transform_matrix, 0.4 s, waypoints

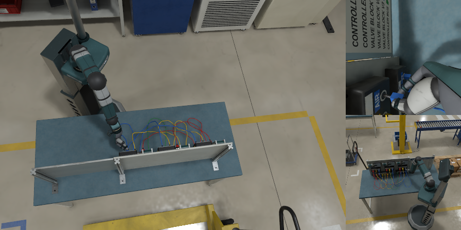R 556 -312 1075, 93 -27 -23, -30 -24 -92, 2, tips 17 35 124, 16 58 126, 7 45 63. Base. Camera 861 -642 2802, -8 38 -92, 89 45 11
matrix: -0.195 -0.301 0.934 0.556 -0.933 -0.236 -0.270 -0.312 0.301 -0.924 -0.235 1.075; gripper: 0.002; thumb: 0.017 0.035 0.124; index: 0.016 0.058 0.126; middle: 0.007 0.045 0.063
base: 0.000 0.000 0.000

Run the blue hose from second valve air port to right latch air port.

matrix: -0.200 -0.316 0.927 0.563 -0.936 -0.220 -0.276 -0.321 0.291 -0.923 -0.252 1.077; gripper: 0.000; thumb: 0.019 0.056 0.115; index: 0.020 0.035 0.115
base: 0.000 0.000 0.001
